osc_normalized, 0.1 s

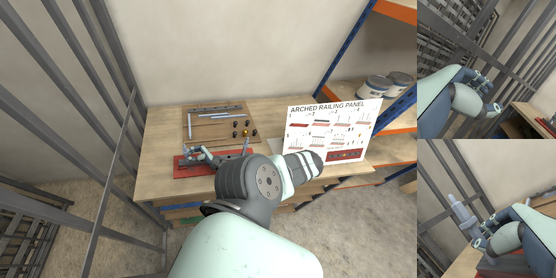R 334 -375 97, 84 54 -5, 54 -83 16, 8, tips 13 23 104, 17 45 105, 3 42 106, -10 40 102. L 49 266 118, 38 -92 2, -91 -38 -15, 29, tips 12 -19 104, 18 -60 106, 3 -60 105, -11 -60 102. Base. Head -64 52. Camera 81 -68 687, 27 -56 -78, -90 -44 0

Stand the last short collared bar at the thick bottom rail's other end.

[0.000, 0.000, 0.000, 0.000, 0.000, 0.000, 0.78, 0.000, 0.000, 0.000, 0.000, 0.000, 0.000, 0.000, 0.000, 0.000, 0.000, 0.000, 0.000, 0.000, 0.000, 0.000, 0.000, 0.000, 0.000, 0.30, 0.000, 0.000, 0.000, 0.000, 0.000, 0.000, 0.000, 0.000, 0.000, 0.000, 0.000, 0.000, 0.000, 0.000, 0.000, 0.000, 0.000]
